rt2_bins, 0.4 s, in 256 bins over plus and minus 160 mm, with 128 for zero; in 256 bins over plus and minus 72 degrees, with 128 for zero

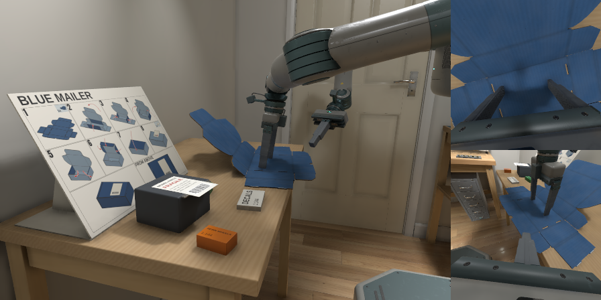R 470 -133 808, 38 71 -59, 88 -48 -1, 0. L 617 34 776, 12 0 -99, 1 -100 0, 118. Base. Camera 441 1036 1055, 30 -92 -24, -95 -31 0

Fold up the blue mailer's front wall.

0 124 169 86 125 130 119 255 128 128 128 128 128 128 19 128 128 128
